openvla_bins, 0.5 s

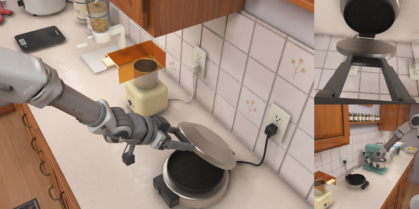R 69 93 906, 66 20 73, -53 -56 63, 60. Camera 1811, 0 -75 -66

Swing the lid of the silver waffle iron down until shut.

98 193 161 128 128 128 159
